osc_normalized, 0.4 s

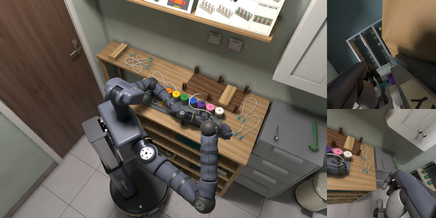R 418 -324 1227, 0 0 -100, 100 0 0, 15, tips 17 26 107, 17 68 108, 6 44 74, -10 40 66, -22 39 60. L 602 -114 948, 98 -10 -18, 10 99 0, 2, tips 18 -33 106, 18 -57 108, 6 -43 74, -10 -40 66, -22 -39 59. Base. Camera -63 -646 2204, 27 51 -81, 86 -50 -3

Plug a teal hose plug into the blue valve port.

[0.000, 0.000, 0.000, 0.000, 0.000, 0.000, 0.68, 0.000, 0.000, 0.000, 0.000, 0.000, 0.000, 0.000, 0.000, 0.000, 0.000, 0.000, 0.000, 0.000, 0.000, 0.000, 0.003, 0.001, -0.024, 0.000, 0.000, 0.000, 0.99, 0.018, -0.116, -0.082, 0.029, 0.106, -0.084, 0.001, 0.000, -0.027, 0.000, 0.000, -0.027, 0.004, -0.005, -0.016, 0.000, 0.000, 0.000]
